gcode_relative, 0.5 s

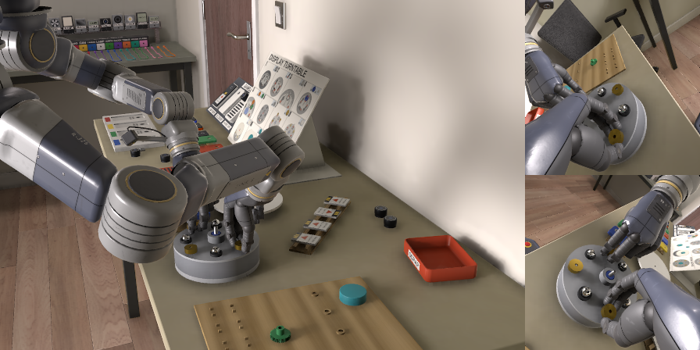R 466 -45 64, 0 0 -100, -30 95 0, 15, tips 15 32 124, 24 63 125, 6 62 124, -10 41 59, -21 40 54. L 381 59 64, 0 1 -100, -31 95 1, 14, tips 14 -32 124, 24 -63 125, 6 -61 125, -9 -40 58, -21 -40 53. Base. Camera 345 -1062 596, 15 92 -36, 99 -17 -2

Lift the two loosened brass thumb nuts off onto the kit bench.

T1 G91 G1 X-1.2 Y1.2 Z2.2 A-0.1 B-0.1 C51.6 S0.5
T1 M100 (ring) 0.1 1.0 -2.2
T1 M100 (little) -0.5 1.4 -1.9
T2 G91 G1 X-0.9 Y0.2 Z1.9 A-0.2 B-0.3 C51.3 S0.2
T2 M100 (ring) -0.4 -0.8 -0.9
T2 M100 (little) -0.4 -1.2 -1.1
